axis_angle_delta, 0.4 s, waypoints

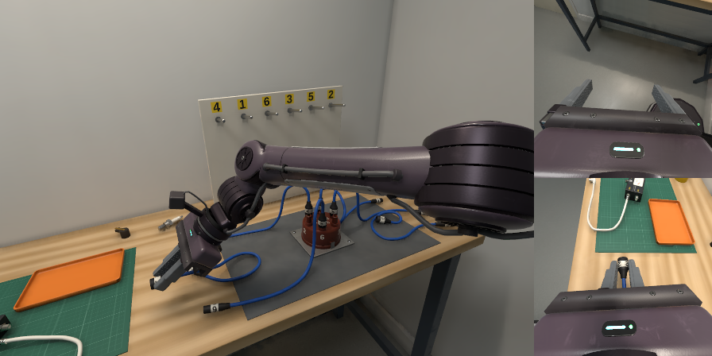R 803 -169 893, 60 48 -64, 71 -69 16, 19. L 369 356 981, 61 -30 -73, -50 -86 -7, 110. Camera 463 91 1246, 37 -84 -40, -92 -38 -6

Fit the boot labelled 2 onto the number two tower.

right position: -5.9 -7.6 2.6; rotation: -0.81 0.58 -0.02 26.2; gripper: 0.0
left position: 0.0 0.0 0.0; rotation: 0.52 -0.85 0.06 0.1
